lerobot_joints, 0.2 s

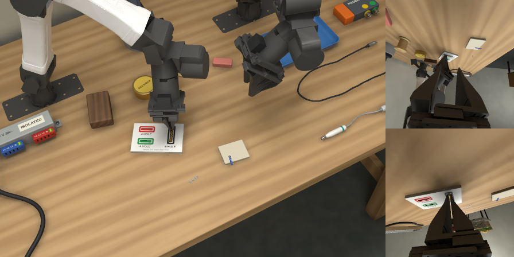R joints 50 16 110 48 117 78, 312 -59 22, 42 -21 -88, 48 87 2, 4. L joints 17 16 89 73 47 -88, 373 116 125, -17 -66 -73, 96 -26 1, 37. Camera 990 -293 1033, -52 22 -82, 46 89 -5
{"right_j1.pos": 50.2, "right_j2.pos": 15.7, "right_j3.pos": 109.7, "right_j4.pos": 47.6, "right_j5.pos": 117.0, "right_j6.pos": 77.7, "right_grip.pos": 6, "left_j1.pos": 17.1, "left_j2.pos": 16.1, "left_j3.pos": 88.7, "left_j4.pos": 72.8, "left_j5.pos": 47.1, "left_j6.pos": -87.6, "left_grip.pos": 49}

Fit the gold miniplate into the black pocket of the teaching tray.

{"right_j1.pos": 50.1, "right_j2.pos": 15.7, "right_j3.pos": 109.7, "right_j4.pos": 47.6, "right_j5.pos": 117.5, "right_j6.pos": 77.6, "right_grip.pos": 4, "left_j1.pos": 17.1, "left_j2.pos": 16.1, "left_j3.pos": 88.7, "left_j4.pos": 72.8, "left_j5.pos": 47.1, "left_j6.pos": -87.6, "left_grip.pos": 49}
